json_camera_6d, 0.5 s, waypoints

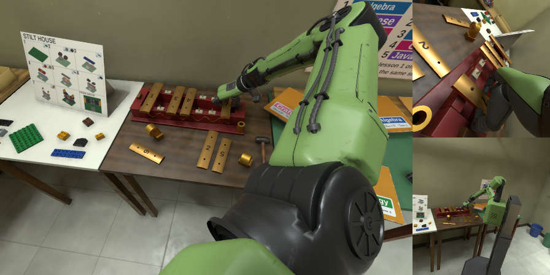R 85 -134 805, 6 39 92, -99 -8 10, 20, tips 17 22 107, 18 69 108, 6 45 63, -10 43 55. Base. Head -46 53. Camera 634, 0 -61 -80
{"arm": {"position": [0.085, -0.134, 0.805], "rotation": [-0.113, 0.919, -0.378, -0.992, -0.081, 0.100], "gripper": 0.020, "thumb": [0.017, 0.022, 0.107], "index": [0.018, 0.069, 0.108], "middle": [0.006, 0.045, 0.063], "ring": [-0.010, 0.043, 0.055]}, "base": [0.000, 0.000, 0.000], "head": [-0.801, 0.921]}

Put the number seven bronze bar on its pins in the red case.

{"arm": {"position": [0.085, -0.134, 0.803], "rotation": [-0.112, 0.919, -0.379, -0.992, -0.080, 0.100], "gripper": 0.028, "thumb": [0.016, 0.016, 0.108], "index": [0.016, 0.076, 0.108], "middle": [0.006, 0.044, 0.067], "ring": [-0.010, 0.041, 0.058]}, "base": [0.000, 0.000, 0.000], "head": [-0.801, 0.921]}
